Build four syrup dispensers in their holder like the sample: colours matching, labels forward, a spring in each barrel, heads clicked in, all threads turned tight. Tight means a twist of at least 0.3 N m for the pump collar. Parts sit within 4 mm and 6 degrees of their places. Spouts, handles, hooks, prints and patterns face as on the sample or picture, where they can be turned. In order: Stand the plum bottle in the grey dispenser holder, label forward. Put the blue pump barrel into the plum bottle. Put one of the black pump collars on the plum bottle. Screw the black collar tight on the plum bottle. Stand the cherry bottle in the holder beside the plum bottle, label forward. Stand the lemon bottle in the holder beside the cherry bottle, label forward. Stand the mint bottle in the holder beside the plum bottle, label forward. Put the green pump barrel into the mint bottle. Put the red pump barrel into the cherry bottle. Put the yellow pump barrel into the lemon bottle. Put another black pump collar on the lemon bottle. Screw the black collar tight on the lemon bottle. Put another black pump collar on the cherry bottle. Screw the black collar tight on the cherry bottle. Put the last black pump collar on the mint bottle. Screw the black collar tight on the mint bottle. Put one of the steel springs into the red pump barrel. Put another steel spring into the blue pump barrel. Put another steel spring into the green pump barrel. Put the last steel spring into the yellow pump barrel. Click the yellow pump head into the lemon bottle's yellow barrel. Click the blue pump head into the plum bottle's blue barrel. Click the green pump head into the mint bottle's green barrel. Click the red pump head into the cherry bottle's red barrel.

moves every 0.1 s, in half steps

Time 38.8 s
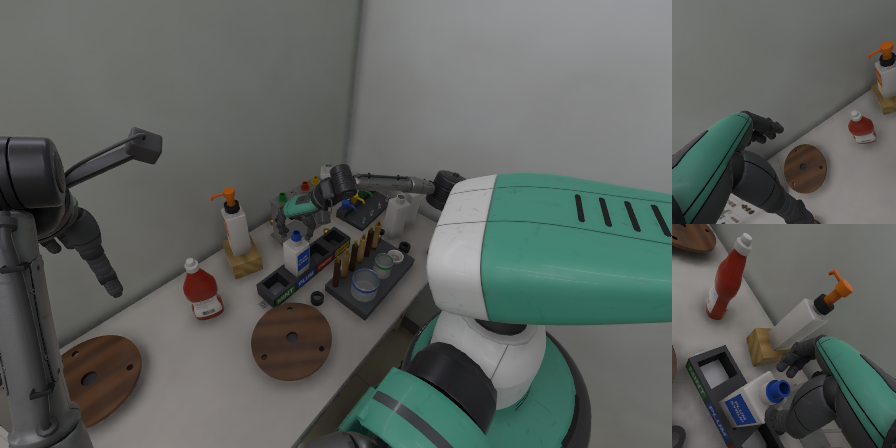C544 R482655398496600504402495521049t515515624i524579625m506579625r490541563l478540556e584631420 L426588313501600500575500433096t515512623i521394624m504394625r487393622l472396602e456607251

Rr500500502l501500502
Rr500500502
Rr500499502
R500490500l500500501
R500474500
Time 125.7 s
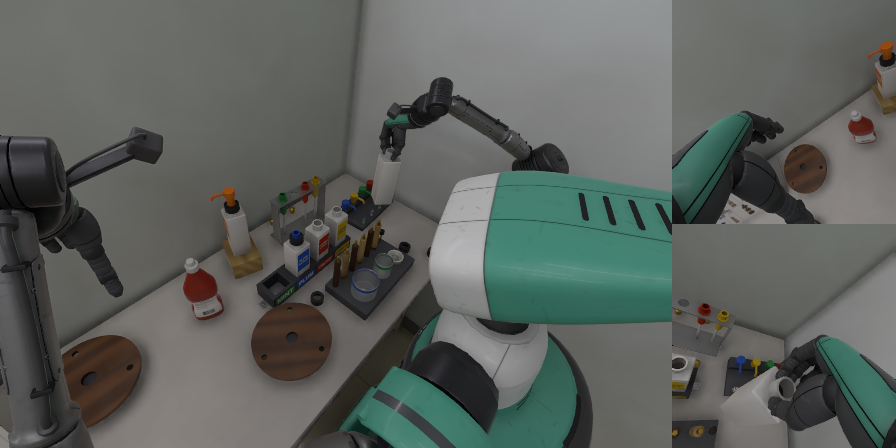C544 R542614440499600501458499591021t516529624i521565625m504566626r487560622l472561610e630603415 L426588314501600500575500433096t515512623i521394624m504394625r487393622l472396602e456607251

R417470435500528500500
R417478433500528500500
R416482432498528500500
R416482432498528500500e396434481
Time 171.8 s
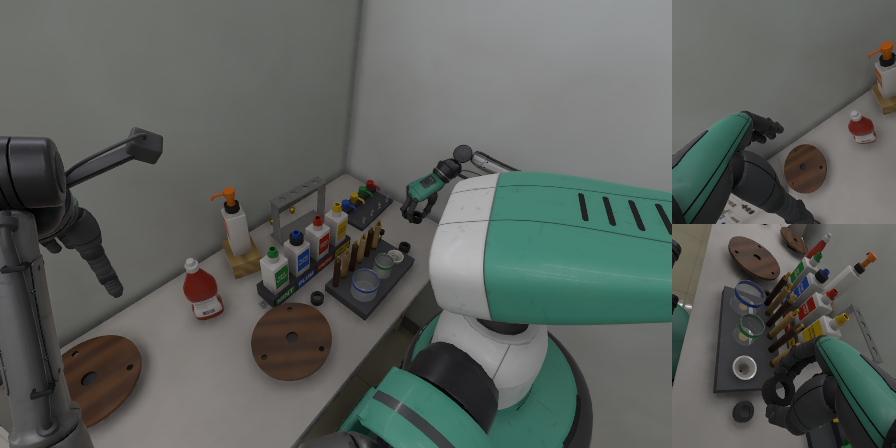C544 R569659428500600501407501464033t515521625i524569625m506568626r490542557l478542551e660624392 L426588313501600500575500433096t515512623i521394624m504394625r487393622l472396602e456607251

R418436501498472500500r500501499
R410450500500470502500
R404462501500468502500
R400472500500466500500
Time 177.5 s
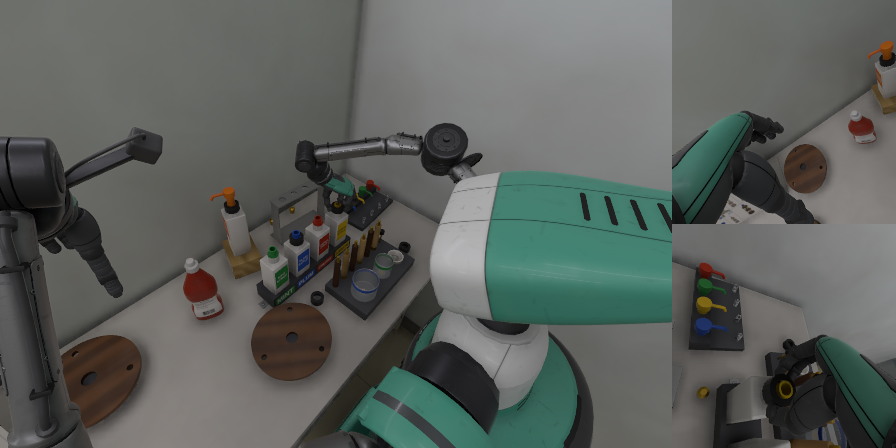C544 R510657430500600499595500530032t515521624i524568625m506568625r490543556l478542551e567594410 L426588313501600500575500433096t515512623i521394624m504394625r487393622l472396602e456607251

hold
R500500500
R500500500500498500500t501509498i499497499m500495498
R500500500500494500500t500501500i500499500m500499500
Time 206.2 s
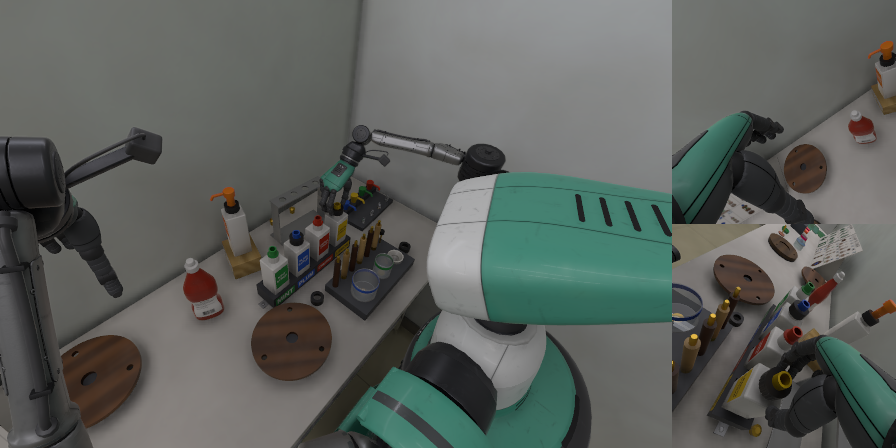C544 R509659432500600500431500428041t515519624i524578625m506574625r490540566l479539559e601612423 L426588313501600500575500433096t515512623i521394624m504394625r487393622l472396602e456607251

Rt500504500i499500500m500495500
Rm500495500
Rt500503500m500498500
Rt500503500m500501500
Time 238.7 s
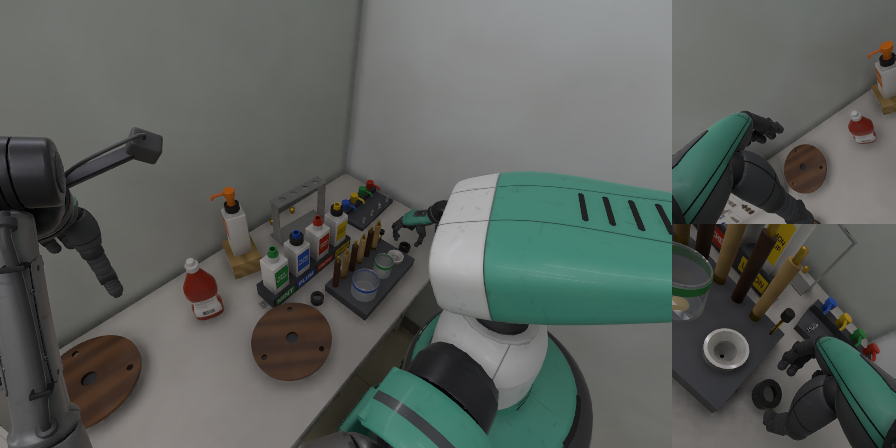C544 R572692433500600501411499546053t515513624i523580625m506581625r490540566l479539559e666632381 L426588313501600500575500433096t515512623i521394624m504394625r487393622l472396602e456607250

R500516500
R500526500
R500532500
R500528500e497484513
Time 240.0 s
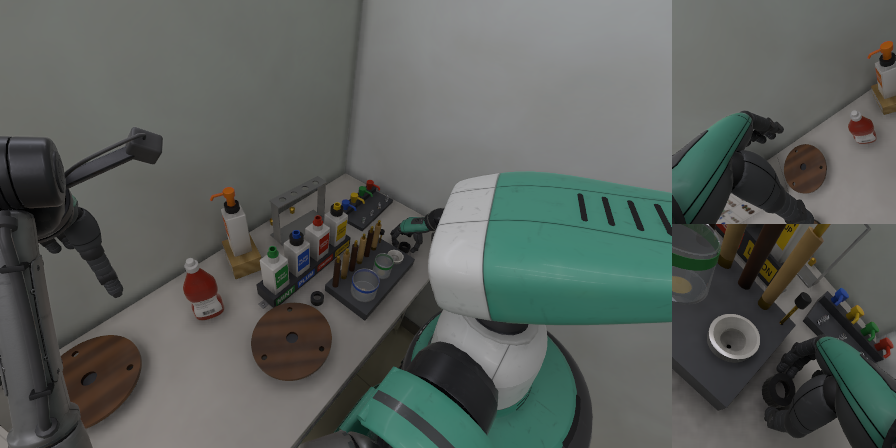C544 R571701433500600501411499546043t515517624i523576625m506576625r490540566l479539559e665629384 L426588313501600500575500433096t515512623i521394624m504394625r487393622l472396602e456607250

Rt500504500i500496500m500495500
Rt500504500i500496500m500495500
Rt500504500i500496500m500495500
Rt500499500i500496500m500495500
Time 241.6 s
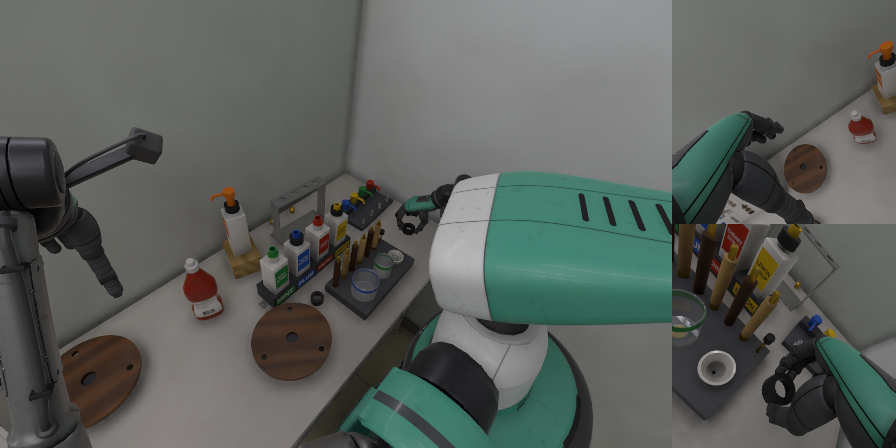C544 R569675432500600501410499543033t515522624i523570626m506569625r490541558l479541553e666630382 L426588313501600500575500433096t515512623i521394624m504394625r487393622l472396602e456607250

R470398494500484500500t501512498r500501499l500501499
R462404492498482500500
R446416487498476500500
R433436483500468500500r500501499l500500499
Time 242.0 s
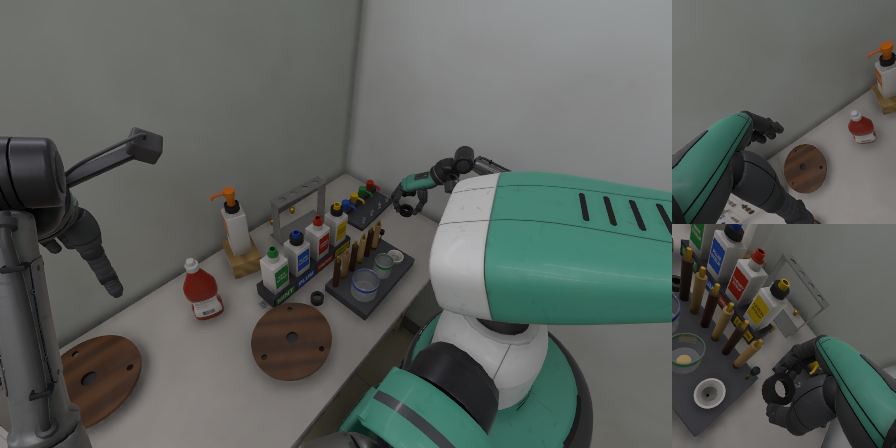C544 R561655430499600501405499530033t515522624i523570626m506569625r490541557l478542552e660626392 L426588313501600500575500433096t515512623i521394624m504394625r487393622l472396602e456607250

R425456483500464500500
R425472481500462500500
R425478481500462500500
R425482481500464500500
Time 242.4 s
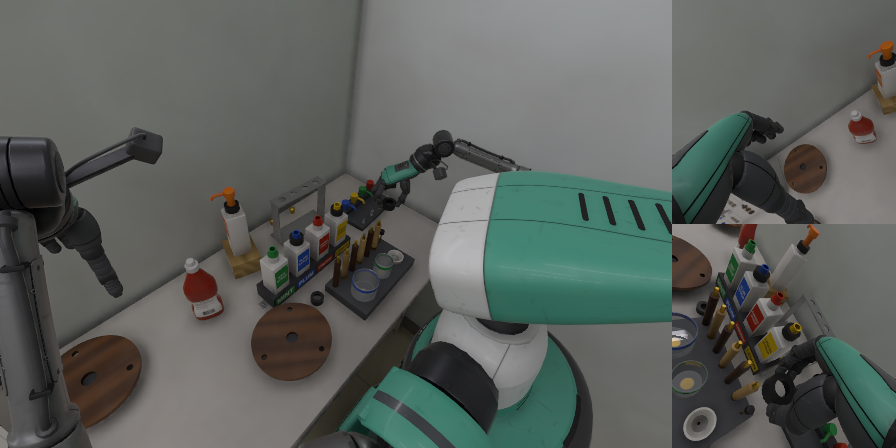C544 R545647426500600501400500503033t515522624i523570626m506569625r490542556l478541551e648619406 L426588313501600500575500433096t515512623i521394624m504394625r487393622l472396602e456607250

R423482481500464502500
R422484479500462502500
R424486479500462502500e424466538
R425490481500464500500e423466530 Le498502500
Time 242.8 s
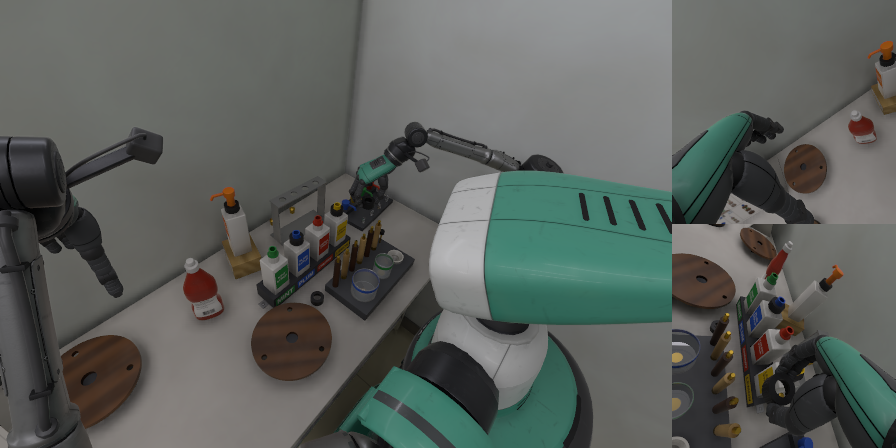C544 R529644422500600501403500475033t515522624i523570626m506569625r490542556l478541551e632612416 L426588314501600500575500433096t515512623i521394624m504394625r487393622l472396602e457607250

R425494481500464502500e418470527
R425498481500464502500e415478522
R423496481500464502500
R425500481500462500500
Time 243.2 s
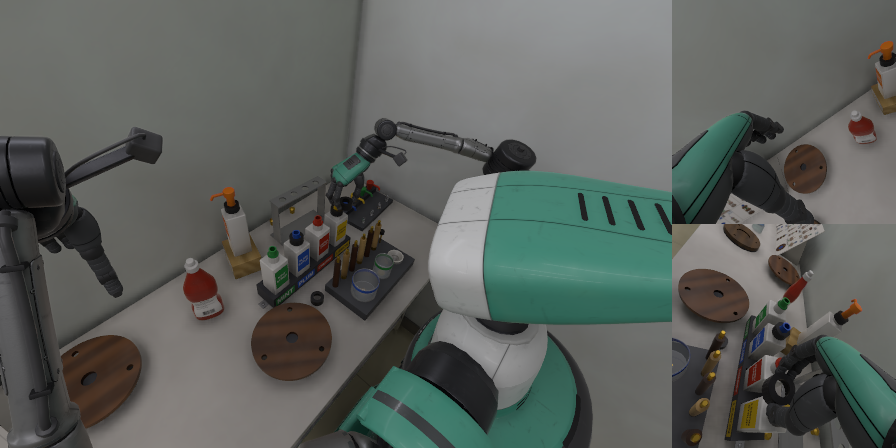C544 R512643418499600501413500450033t515522624i523570626m506569625r490542556l478541551e614606421 L426588314501600500575500433096t515512623i521394624m504394625r487393622l472396602e456607251

R424498479500462500500
R424498479500464502500
R437504482500470502500
R459514490500480500500
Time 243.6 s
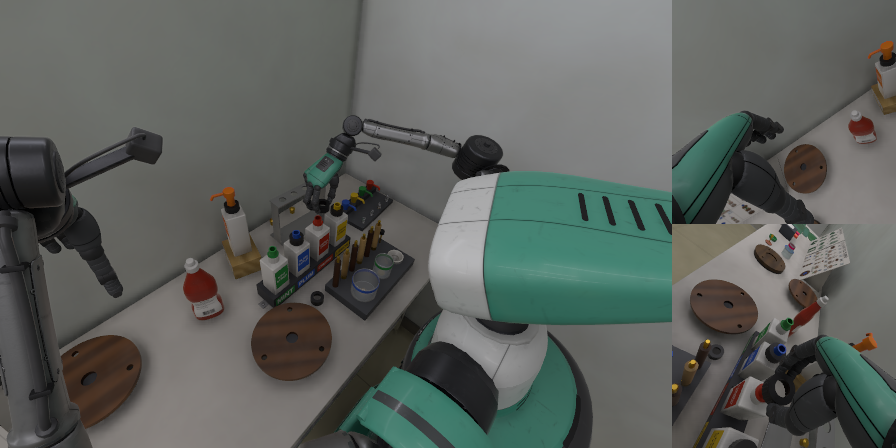C544 R497643414499600500429500429033t515522624i523570626m506569625r490542556l478541551e594606421 L426588313501600500575500433096t515512623i521394624m504394625r487393622l472396602e456607250

R480516494500490500500
R494508499
R500500500500500502500
hold
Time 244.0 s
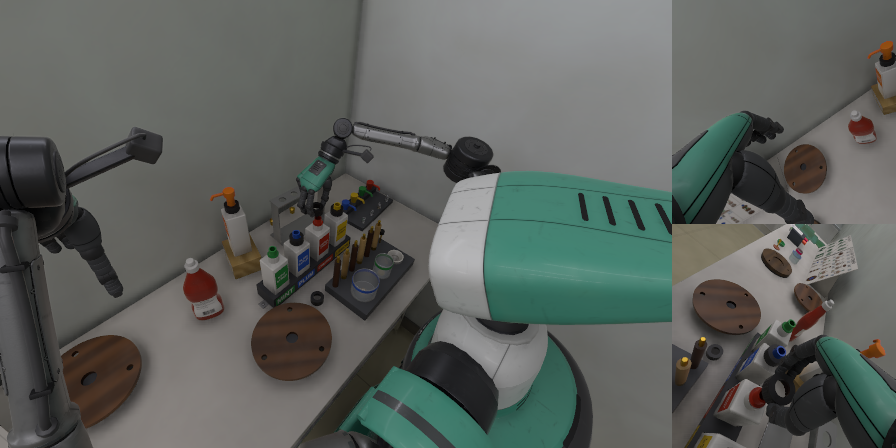C544 R494645414499600500433499426033t515522624i523570626m506569625r490542556l478541551e590607421 L426588313501600500575500433096t515512623i521394624m504394625r487393622l472396602e456607250

hold
R504508501
R507518503498500498500
R507526503e502504502
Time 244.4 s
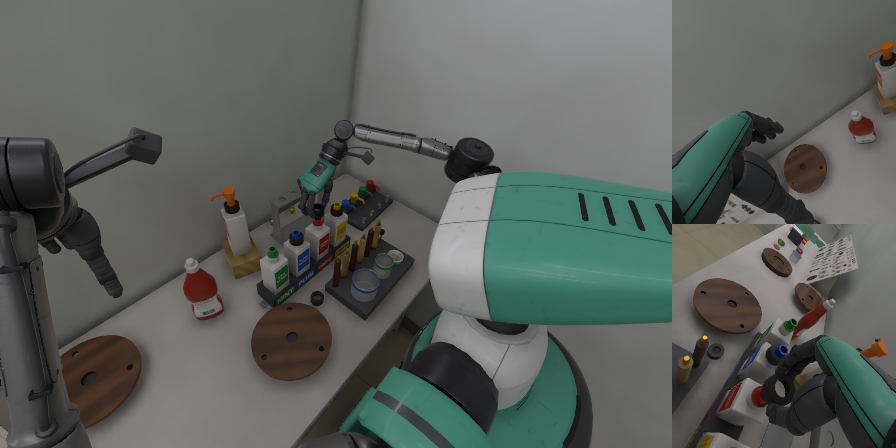C544 R495647414499600500433499426033t515522624i523570626m506569625r490542556l478541551e591608421 L426588313501600500575500433096t515512623i521394624m504394625r487393622l472396602e456607250

R504530501498500498500
R502530500
R502528500
R500520500
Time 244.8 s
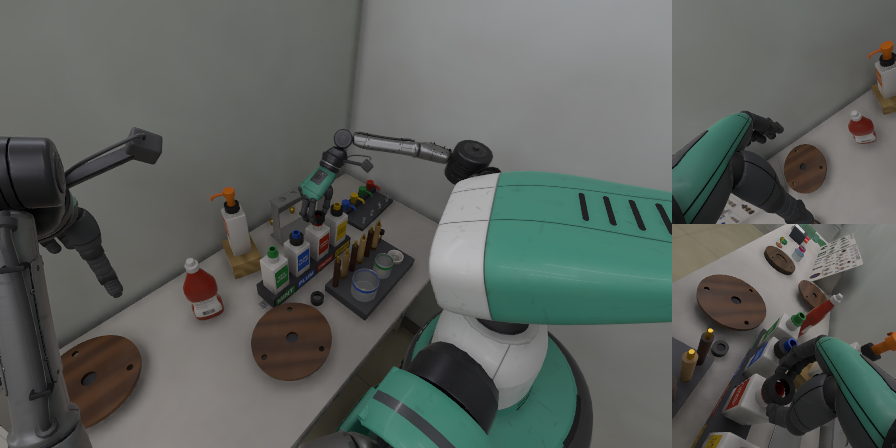C544 R495654414500600499433499426033t515522624i523570626m506569625r490542556l478541551e591610422 L426588313501600500575500433096t515512623i521394624m504394625r487393622l472396602e456607250

R500514500
R500508500
R500506500
R500506500
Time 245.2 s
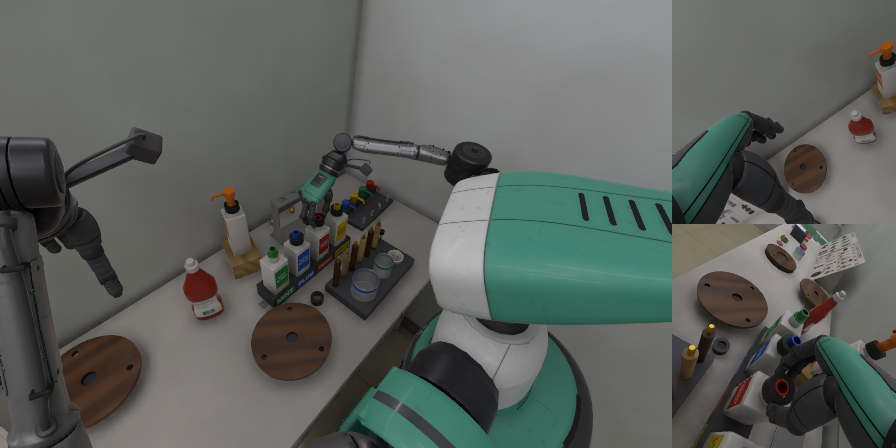C544 R495656414500600499433499426033t515522624i523570626m506569625r490542556l478541551e591611422 L426588313501600500575500433096t515512623i521394624m504394625r487393622l472396602e456607250

R500506500
hold
hold
R500500500500528500500t502515497i499492498m500493498r500501500
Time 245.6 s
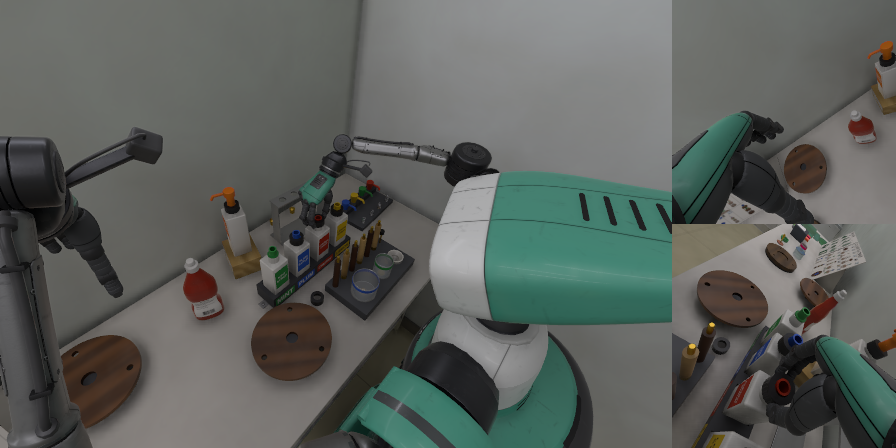C544 R495657414500600499433499426033t515522624i523570626m506569625r490542556l478541551e591611422 L426588313501600500575500433096t515512623i521394624m504394625r487393622l472396602e456607250

R500502500500556500500t502516497e546482503
R502502502500578500500
R504500501500588500500
R502502502500590500500
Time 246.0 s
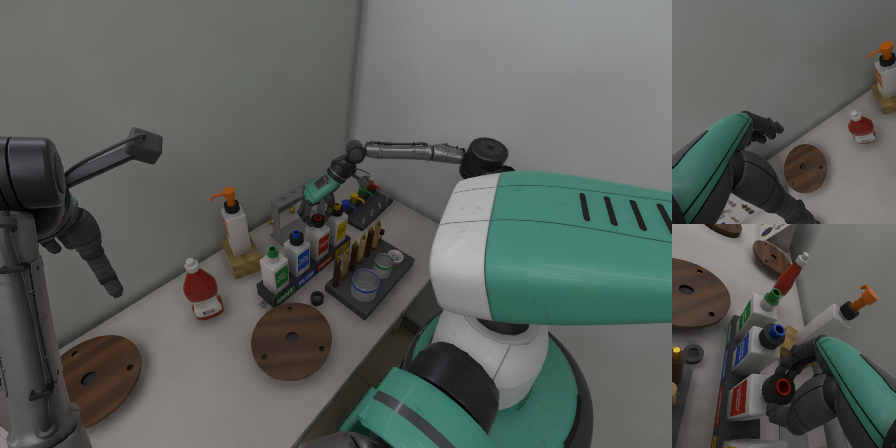C544 R495657414499600499405499469032t515522624i524570625m506569625r490543556l478541551e601606422 L426588313501600500575500433096t515512623i521394624m504394625r487393622l472396602e456607250

R502502500500590500500
R502502500500590500500e508458490
R502502500500590500500e491472494
R502502500500592500500
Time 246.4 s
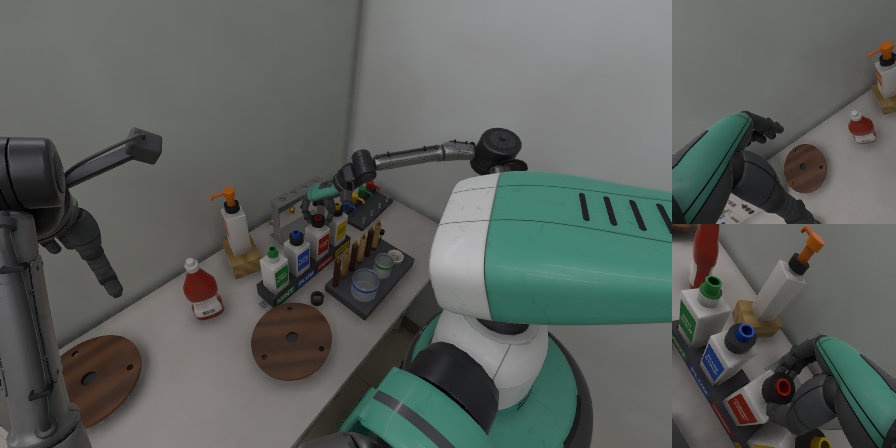C544 R496657414498600499405499532032t515522624i524570625m506569625r490543556l478541551e604599420 L426588313501600500575500433096t515512623i521394624m504394625r487393622l472396602e456607250

R500502500500598500500
R500502500502602498500
R500502500502606498500
R500502500502606498500e405474473
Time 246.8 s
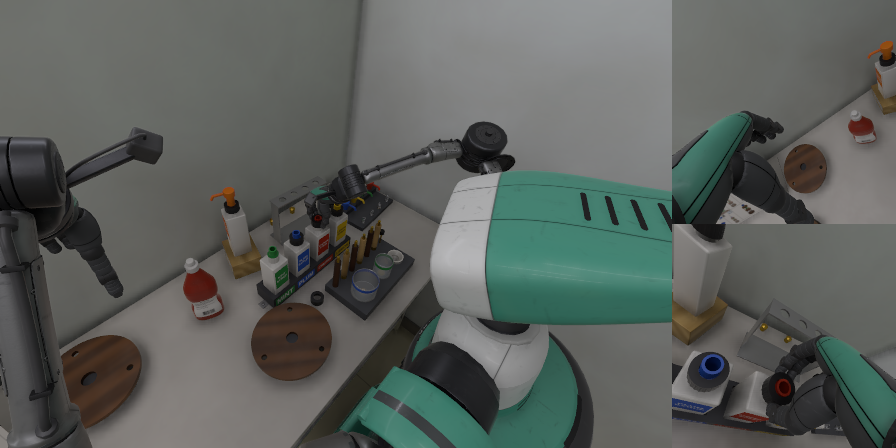C544 R496657414498600500451499587032t515522624i524570625m506569625r490543556l478541551e590595418 L426588313501600500575500433096t515512623i521394624m504394625r487393622l472396602e456607250

R500502500502606498500
R502502500502606498500e402484459
R502502498500606498500
R502502498500606498500e418502458
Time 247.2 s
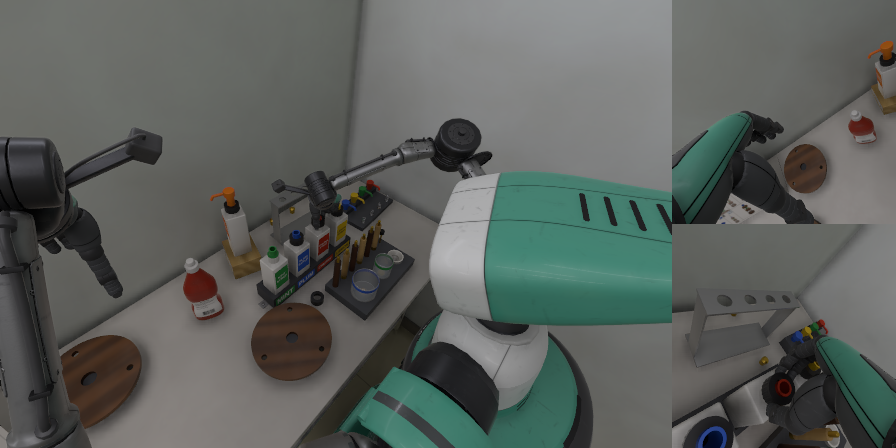C544 R496657414498600502524499597032t515522624i524570625m506569625r490543556l478541551e571592411 L426588313501600500575500433096t515512623i521394624m504394625r487393622l472396602e456607250

R500502498500606498500e422494449
R500502498500606498500e427488442
R500502498500606500500
R498500498500602500500e451532471
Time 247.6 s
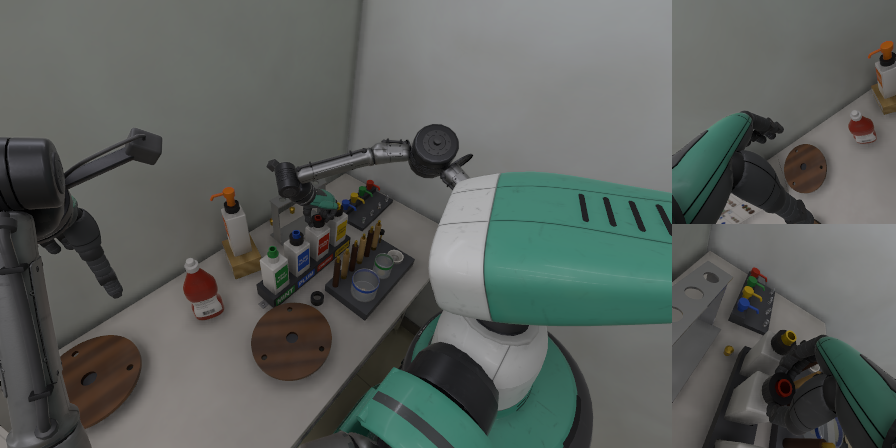C544 R496657414499600503585499553032t515522624i524570625m506569625r490543556l478541551e556592402 L426588313501600500575500433096t515512623i521394624m504394625r487393622l472396602e456607251

R500502498498584498500
R499502496498566498500e470510474 Le500500498
R502502498498542500500e478488472
R500500498
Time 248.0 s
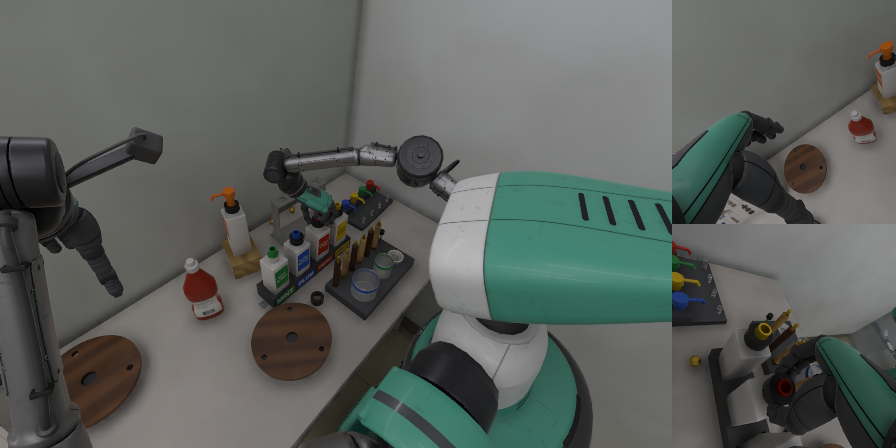C544 R496657414501600502600499506032t515522624i523570625m506569625r490543556l478541551e550595397 L426588313501600500575500433096t515512623i521394624m504394625r487393622l472396602e457607250

hold
hold
R500500502500496500500t503515497
R500500500500488500500t501507499i500497499m500497499
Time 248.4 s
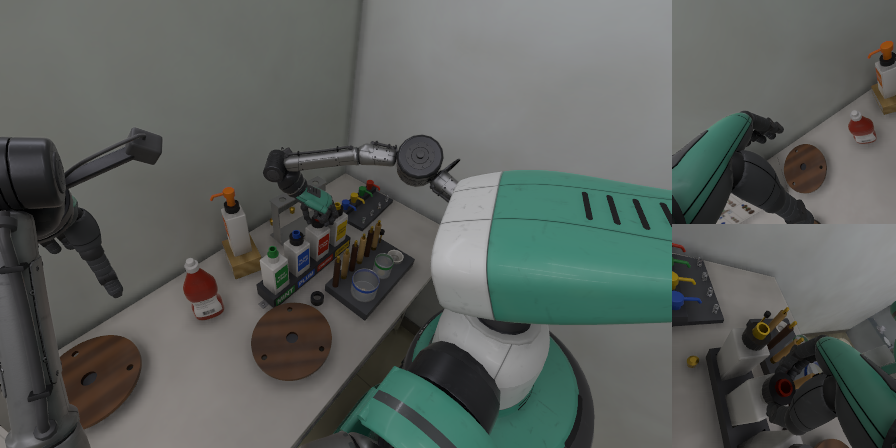C544 R496657414501600502600499506032t515522624i523570625m506569625r490543556l478541551e550594396 L426588313501600500575500433096t515512623i521394624m504394625r487393622l472396602e457607250

R500500500500466500500t500499500i500501500m500501500
R502502500498442500500i500501500
R502500502498418500500t499498500i500501500m500502500e530460508
R502500502498402500500t499498500i500502500m500502500
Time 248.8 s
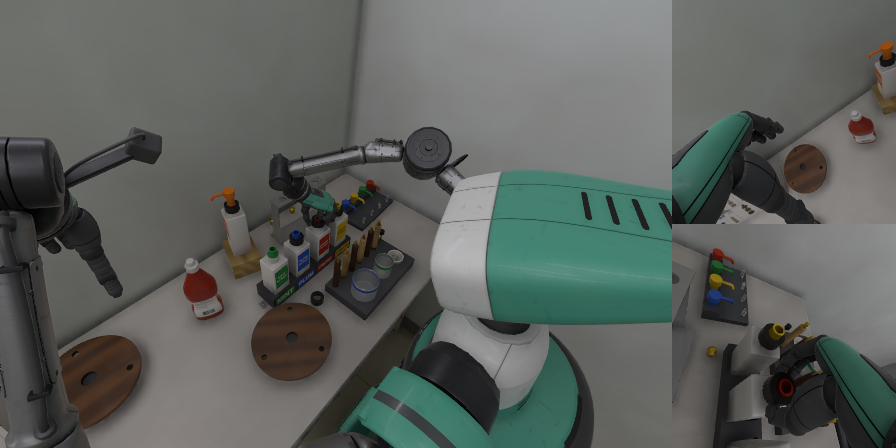C544 R496658414500600501590500544036t516520624i524571625m506571625r490543556l478541551e554589397 L426588313501600500575500433096t515512623i521394624m504394625r487393622l472396602e457607250

R502500500498396498500t499496500i500504500m500504500e555470529
R500496500498394500500t500496500i500505500m500506500r500499502l501499504
R500498502498394500500t500498500i500504500r500498506l500499503
R500500502500394500500r500499504l501498506e576480533
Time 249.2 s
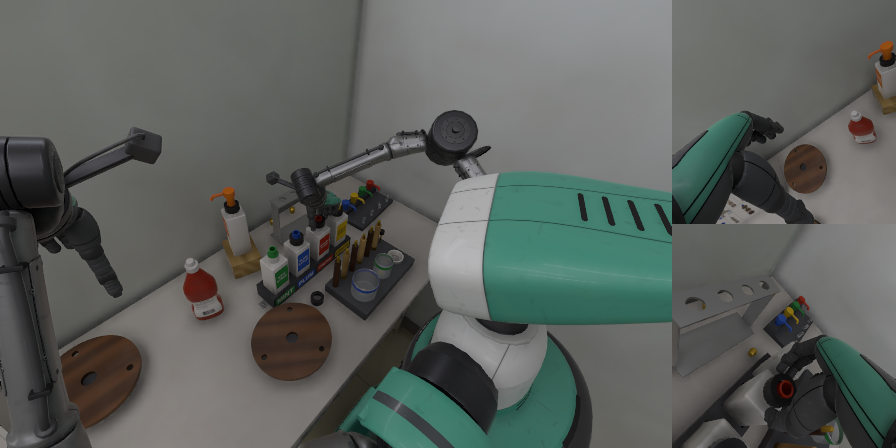C544 R496658414500600500533500594045t515516625i524576625m506577625r490542559l478541554e567583404 L426588313501600500575500433096t515512623i521394624m504394625r487393622l472396602e456607250

R500500500500394500500l500499503
R502500500498394498500r500500502l500500503e590500539
R502500500498394500500l500500502e596530550
R502500502498394500500r500500502l501499502
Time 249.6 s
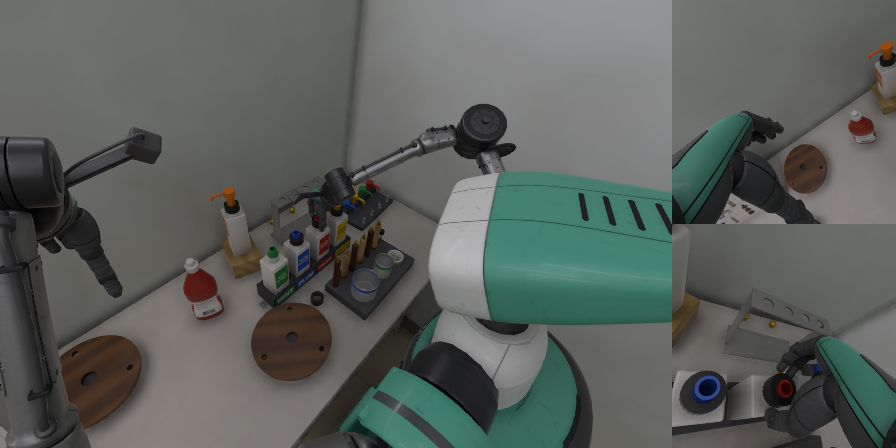C544 R496657414501600500466501594046t515516624i524577625m506578625r490541562l478540557e586584412 L426588313501600500575500433096t515512623i521394624m504394625r487393622l472396602e457607250

R502502502498396500500r500500502l501500502
R500502502498396502500
R498502502498402502500r500500502l500500501e557540519
R499500504498412502500
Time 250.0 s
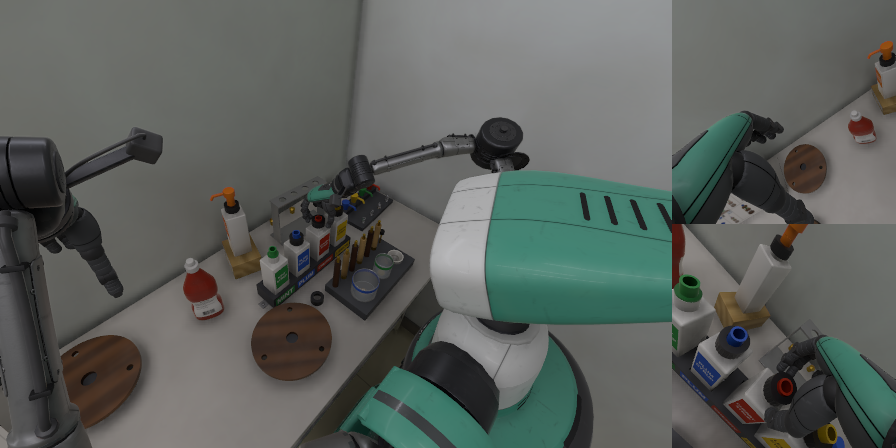C544 R496657414500600500407500536046t515516624i524577625m506578625r490541564l479539559e601593418 L426588313501600500575500433096t515512623i521394624m504394625r487393622l472396602e456607250

R498500502498416500500r500499501e518552517
R498500502498414500500r500499501
R500502502498414500500e485582517
R500500502498420500500
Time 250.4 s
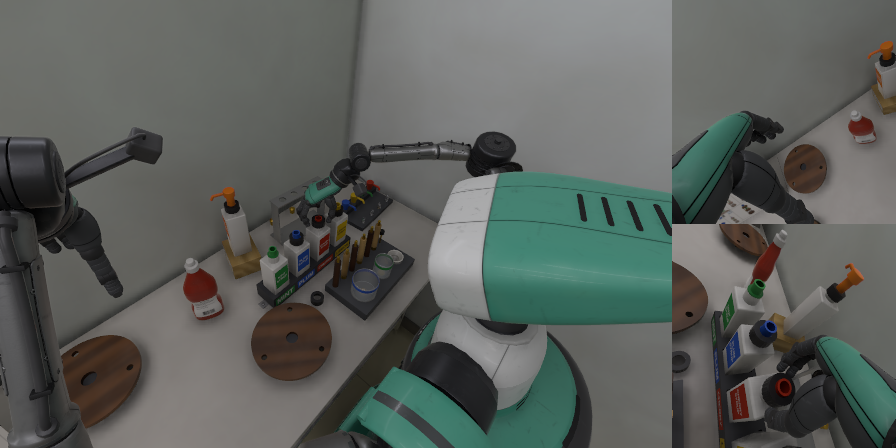C544 R495657414500600501403500475046t515516624i524577625m506578625r490540566l479539560e602605422 L426588313501600500575500433096t515512623i521394624m504394625r487393622l472396602e456607251

R502502502498432500500
R500498498498460500500
R500500498498486500500
R500500500500498500500
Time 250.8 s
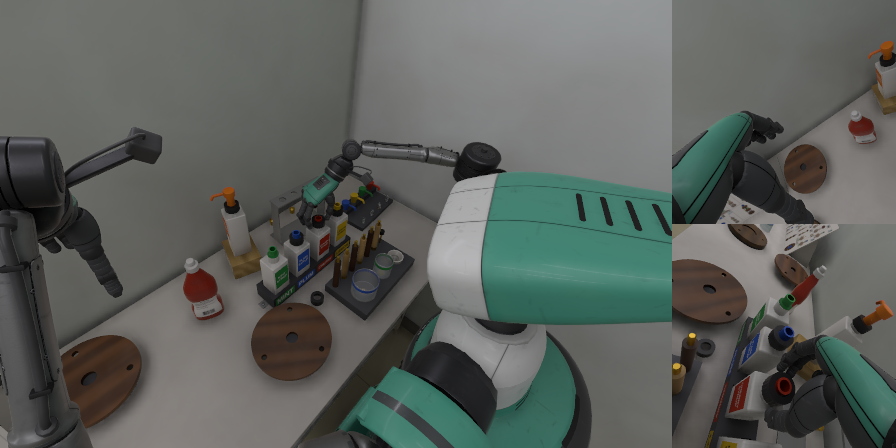C544 R496657414500600500416499446046t515516624i524577625m506578625r490540566l479539560e597611423 L426588313501600500575500433096t515512623i521394624m504394625r487393622l472396602e456607251

hold
Rt500504500i500497500m500496500
R500500500500502500500t500505500i500495500m500495500
Rt500505500i500495500m500495500
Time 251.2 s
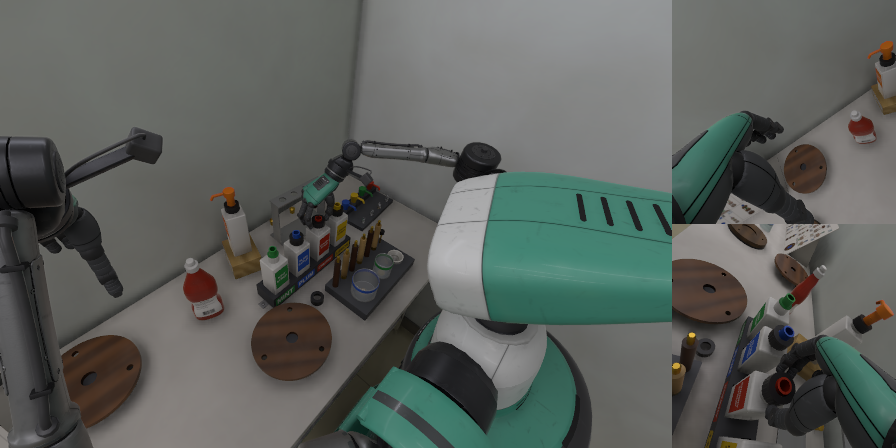C544 R495657414500600500416500446039t515520625i524574625m506574625r490540566l479539560e597611423 L426588313501600500575500433096t515512623i521394624m504394625r487393622l472396602e456607251

R502500500500504500500t500505500i500495500m500495500
Rt500504500i500495500m500495500
R500500500500504500500t500499500i500499500m500495500
R500500500500508500500t501504499i500498499m500498499
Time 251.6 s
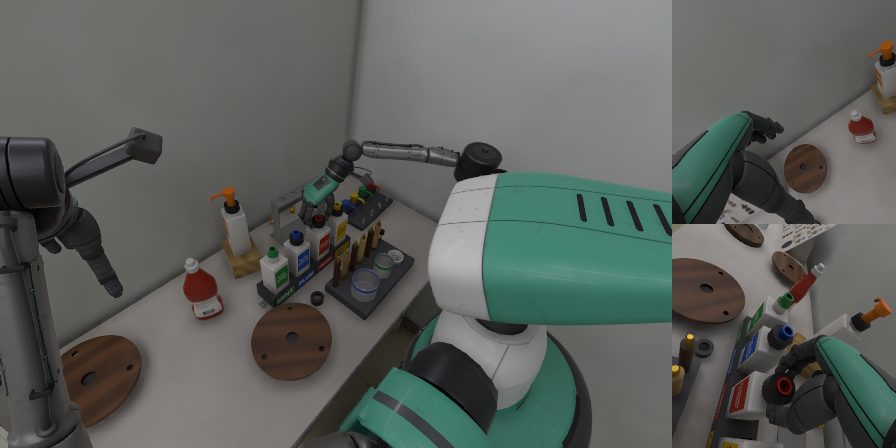C544 R495658414500600500414500449035t515520625i524571626m506569626r490540566l479539560e598611423 L426588313501600500575500433096t515512623i521394624m504394625r487393622l472396602e456607251

R502500500500528500500t501511498i499496499m500497498r500500498l500500498
R502500502500552500500t502516497i499494499m500495498r500500497l501500497
R502498502500572500500t502512498i499495499m500496499e532470495
R504498499502584500500i499493499m500494499r500500497l501501497
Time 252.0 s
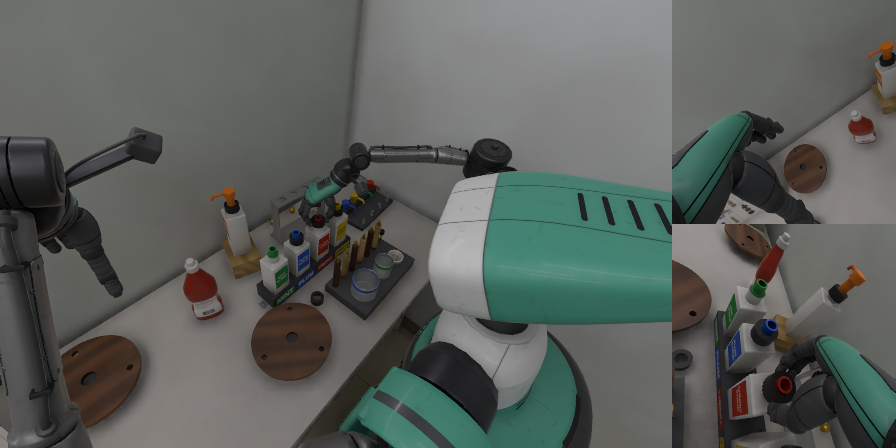C544 R496658415500600500402500479032t514523624i524572625m506570625r490540563l479539557e603608422 L426588314501600500575500433096t515512623i521394624m504394625r487393622l472396602e456607250

R504500497502590500500m500494498r500500497
R502500498500590500500t502512498i499492499m500493498l500500498
R500500500500592500500t502514496i499491498r500500497l500500498e472472494
R502500500500600500500t503516496m499493497l500500498
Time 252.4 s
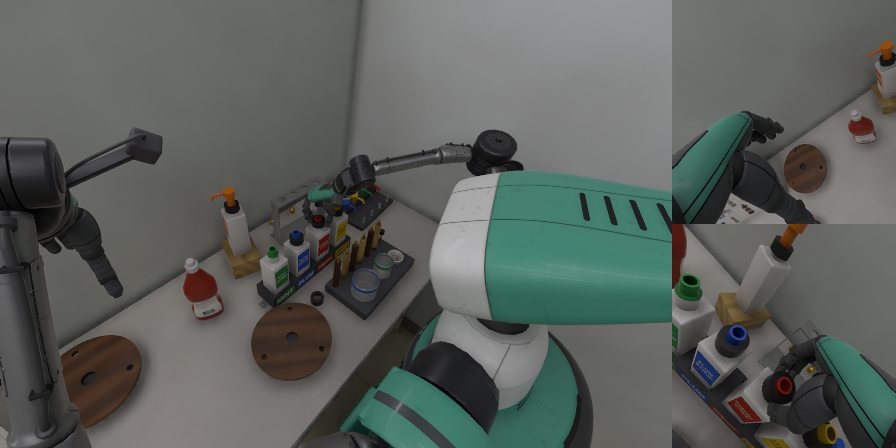C544 R496658414499600500414500551032t514523624i524571625m507569625r491540559l479540554e602601421 L426588313501600500575500433096t515512623i521394624m504394625r487393622l472396602e456607250

R502500500502608500500m499493498r499501497l500501498e430464486
R502500498502610500500l500501498
R502500498502610500500e403476475
R500500498500608498500
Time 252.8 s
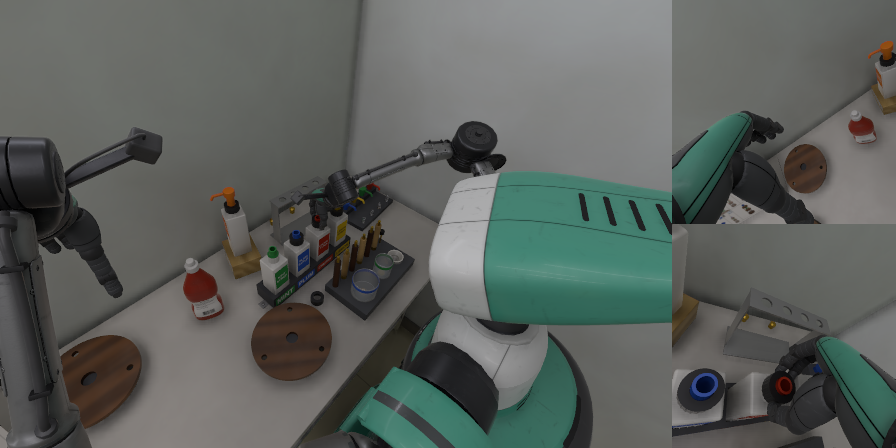C544 R497658414498600501475499597031t515523624i524571625m506569625r490541557l479541552e586595418 L426588313501600500575500433096t515512623i521394624m504394625r487393622l472396602e456607250

R500500498500608498500r500501499l500501499e403492465
R501500496500610498500e406498460
R501500496502610498500e410488449
R499500496500608498500r500502499e417484444
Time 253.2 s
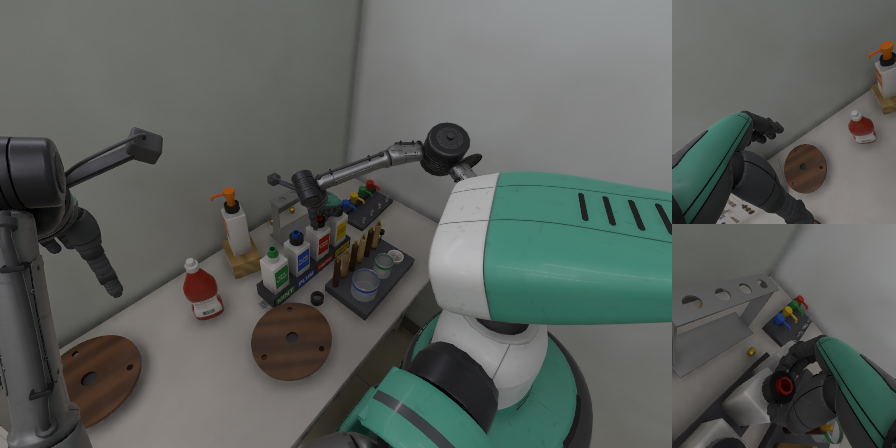C544 R497658414500600501552499586031t515523624i524571625m506569625r490542556l478542551e567594410 L426588313501600500575500433096t515512623i521394624m504394625r487393622l472396602e456607250

R500498498500608500500e430490447
R500498498500608500500e441512459
R500500498500598500500
R500500500500572500500
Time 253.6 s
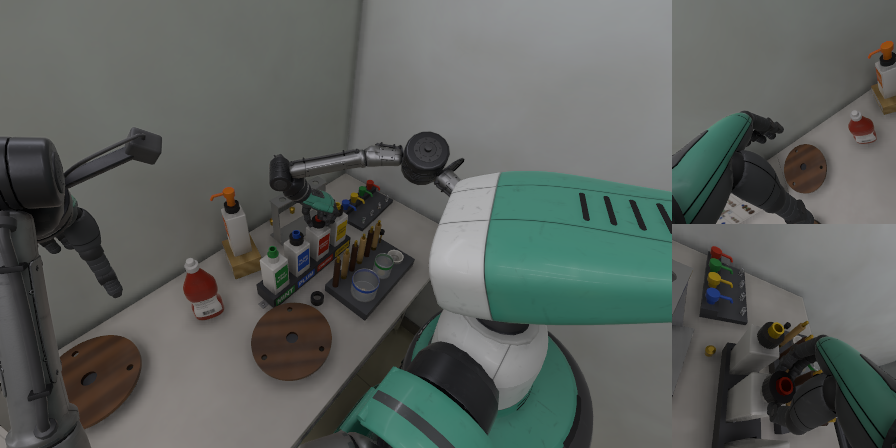C544 R496658413500600501596500529031t515523624i524571625m506569625r490543556l478542551e554595401 L426588313501600500575500433096t515512623i521394624m504394625r487393622l472396602e456607250

R500500500500552500500e478510484 Le500500498
R500500500500540498500e477480466 Le499500496
R500498500500524500500
Re495486487
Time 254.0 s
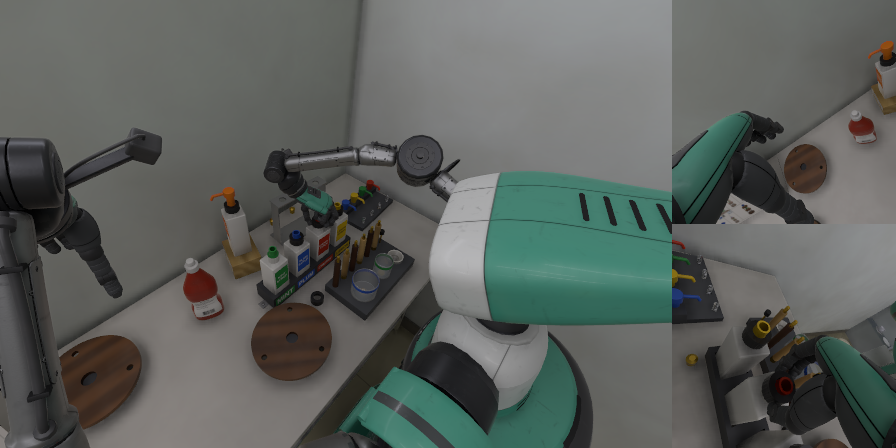C544 R496658413500600500600500505031t515523624i524571625m506569625r490543556l478542551e550594396 L426588313501600500575500433096t515512623i521394624m504394625r487393622l472396602e457607250

R502500500500502500500
hold
hold
R502498500500496500500t502512498i499493499m500495499
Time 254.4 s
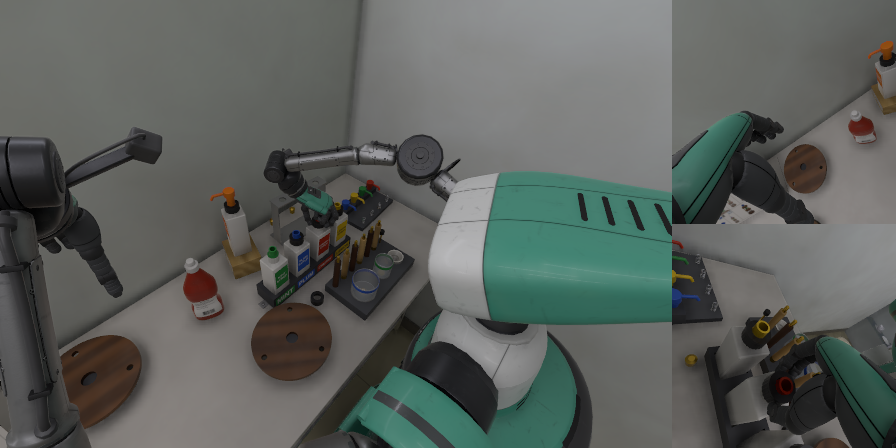C544 R496658413500600501600499505031t515523624i524571625m506569625r490543556l478542551e550594396 L426588313501600500575500433096t515512623i521394624m504394625r487393622l472396602e457607250

R502498500500488500500t501504500i500498500m500498500
R502498502500466500500t500499500i500501500m500501500
R502498502500440500500i500501500
R502498502500416500500t499499500i500502500m500502500
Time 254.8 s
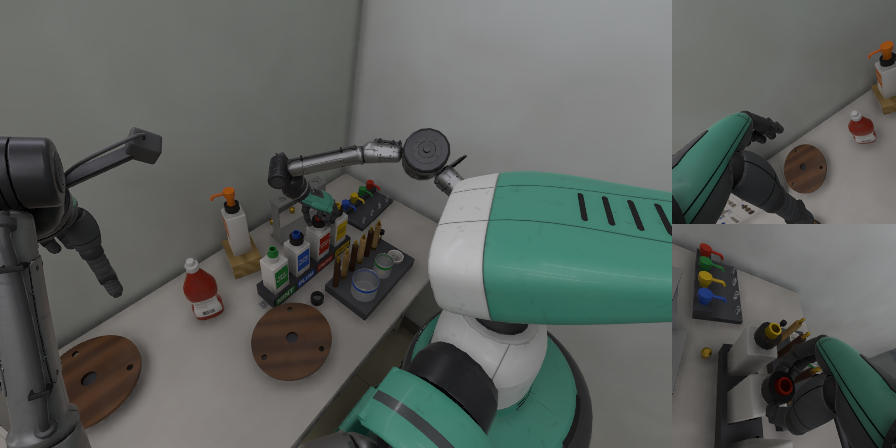C544 R496658413500600501593500536035t515521624i524573626m506570626r490543556l478542551e552590396 L426588313501600500575500433096t515512623i521394624m504394625r487393622l472396602e457607250

R502500500500400500500t499498500i500502500m500503500
R500498502500394500500t499495500i500505500m500507500r500499501l500499501e555466527
R500496502500394500500t500495500r500499502
R502498502500394500500r500498506l501498505
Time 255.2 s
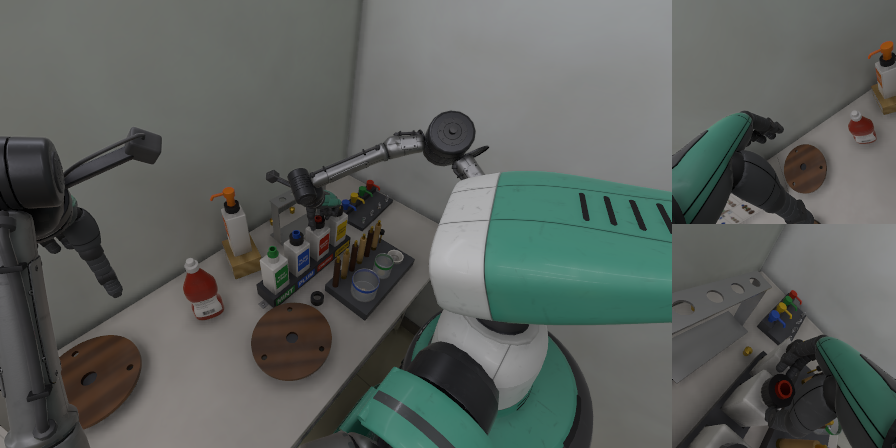C544 R496658414500600501541499591046t515516625i524577626m506577626r490542557l478541552e564583402 L426588313501600500575500433096t515512623i521394624m504394625r487393622l472396602e457607250

R502500500500392500500t501499500r500499504l501499504e581478534
R502498500498392498500m501500500r500499506e591498545
R502498500498392498500r500499505l501499503
R500500502500394500500
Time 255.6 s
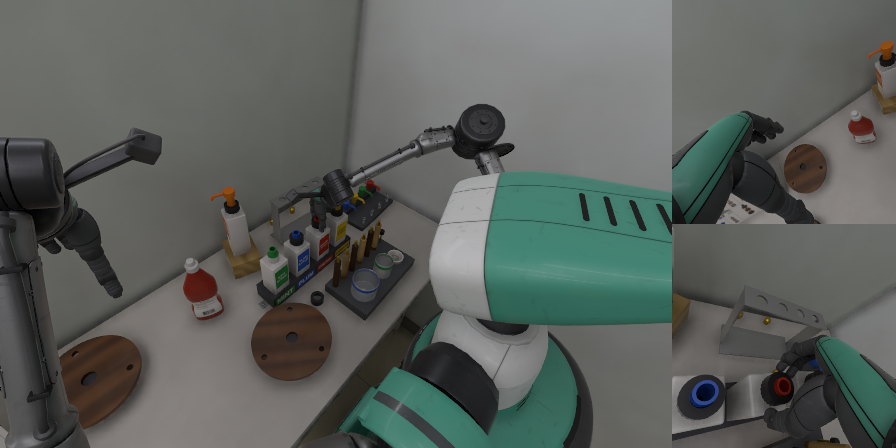C544 R496658414500600500464500593047t515516625i524578626m507577626r490540565l479539557e582582410 L426588313501600500575500433096t515512623i521394624m504394625r487393622l472396602e457607250

R500500502500394502500l500499502
R500500502498394500500r500500501l500500502
R502500502498398500500e576562533
R500500502498406500500
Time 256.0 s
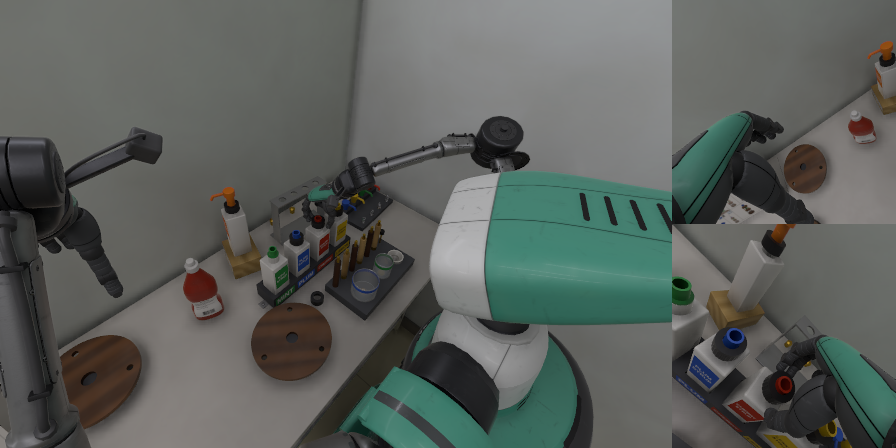C544 R497657414500600501410500543047t515516625i524578626m507577626r490540566l479539559e600591418 L426588313501600500575500433096t515512623i521394624m504394625r487393622l472396602e457607250

R501502504498414500500
R498502502498416500500
R498502502498416500500e500564518
R498500502498414500500e487580517
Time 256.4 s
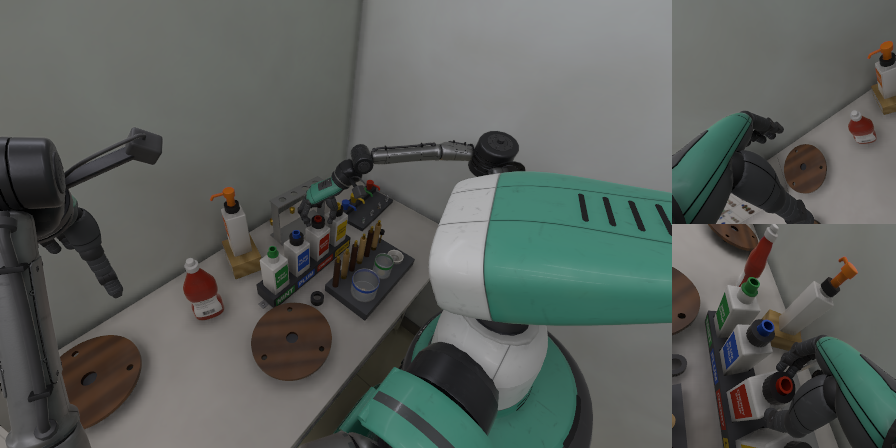C544 R496657414500600501402500482047t515516625i524578626m507577626r490540566l479539559e604602421 L426588313501600500575500433096t515512623i521394624m504394625r487393622l472396602e457607250

R500502502498418500500
R500498502500426502500
R502500498500452500500
R500498498500480500500
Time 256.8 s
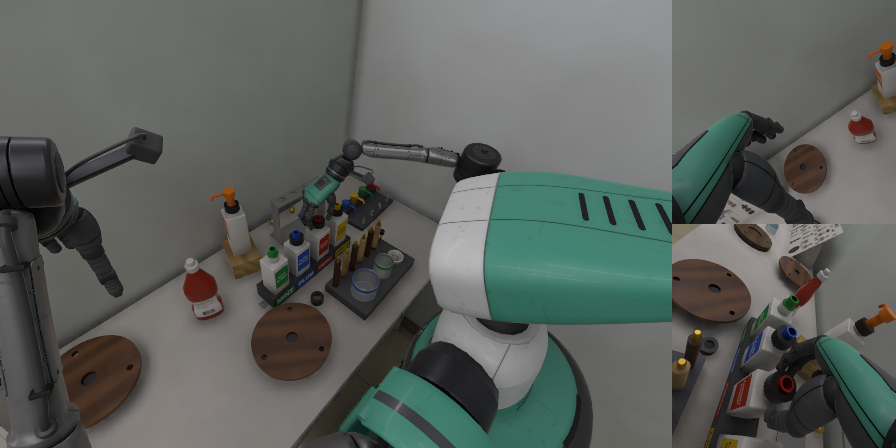C544 R496657414499600500418500442047t515516625i524578626m507577626r490540566l479539559e598611423 L426588313501600500575500433096t515512623i521394624m504394625r487393622l472396602e457607250

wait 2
R500500500500500500500
R500500500
Rt500505500i499495500m500495500
R502500500500502500500i499494500m500494500
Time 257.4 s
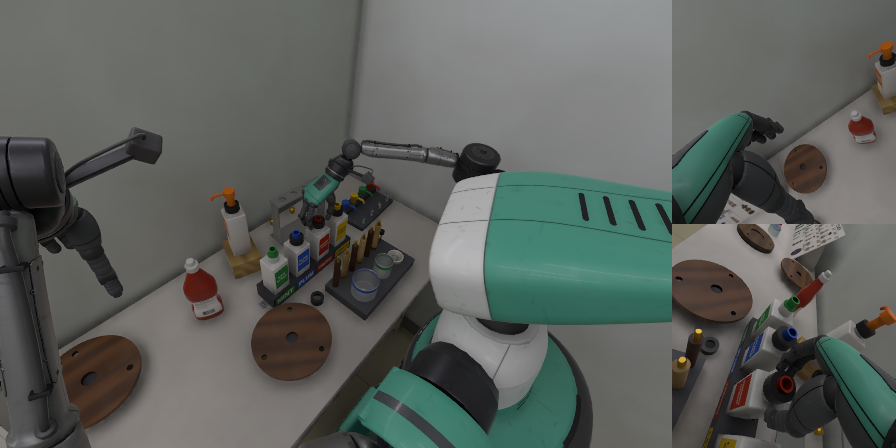C544 R496657414499600501419500442045t515517625i524577626m507576626r490540566l479539559e597611423 L426588313501600500575500433096t515512623i521394624m504394625r487393622l472396602e457607250

R502500500500504500500t500505500i500494500m500494500
R500500500500504500500t500505500i500494500m500494500
R500500500500504500500t500505500i500494500m500499500
Rt500502499i500498499m500498499
